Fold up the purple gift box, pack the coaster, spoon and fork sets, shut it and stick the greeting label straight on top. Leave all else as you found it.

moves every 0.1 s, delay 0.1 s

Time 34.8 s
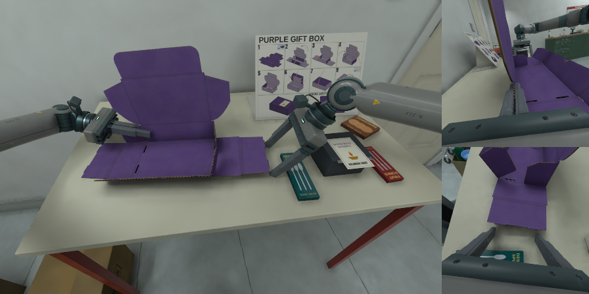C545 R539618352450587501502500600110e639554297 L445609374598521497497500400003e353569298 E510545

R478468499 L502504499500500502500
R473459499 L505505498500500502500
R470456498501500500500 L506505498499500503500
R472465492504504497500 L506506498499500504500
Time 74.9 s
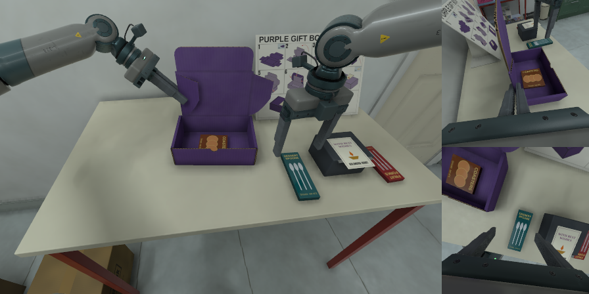C545 R555598341500600501598500519109e618498294 L475587387571571498496500400005e373547323 E510545

R512535493e514528509
R505524497e507522510
Re502511506
R500503499
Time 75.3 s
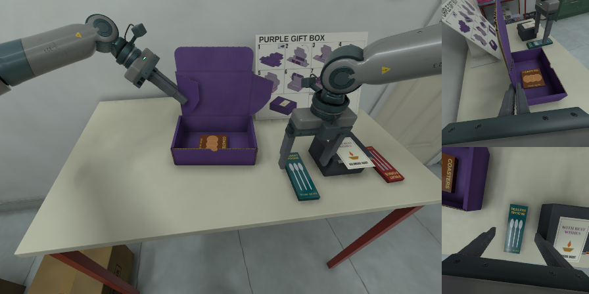C545 R560609338500600500600500509109e624506295 L475587387571571497496500400005e373547323 E510545

hold
R500500499
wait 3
R501499500
hold
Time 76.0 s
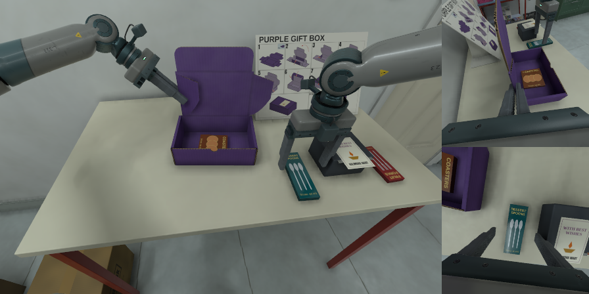C545 R560609339501600500600499509109e624506295 L475587387571571497496500400005e374547323 E510545

hold
hold
R501511498500501500474
R502521497
R501525497
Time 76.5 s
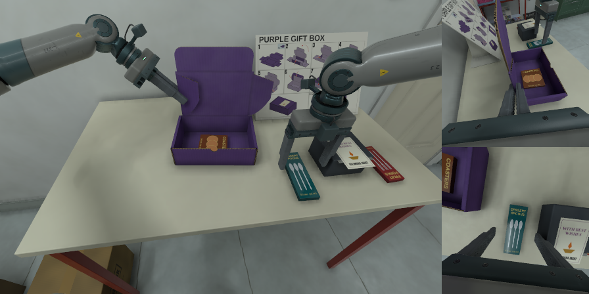C545 R560610339501600500600499509109e624507296 L475587387571571497496500400005e374547323 E510545

R501520498
R501516499
R501513499e503515506
R501509499e504512504
